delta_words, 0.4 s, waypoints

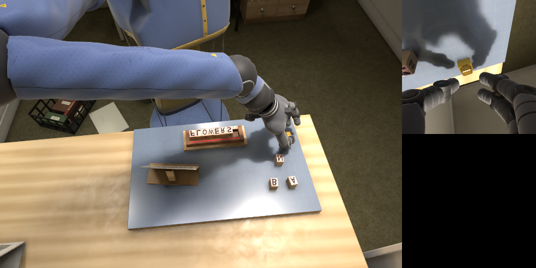R 256 689 434, 56 82 13, 15 -25 96, 32, tips 0 -28 177, 15 26 178, -15 26 178. Camera 1572, -4 85 53, 100 4 0

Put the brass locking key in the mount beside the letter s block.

R left 1 down 24 near 2 close 7t500504500i500498500m500497500
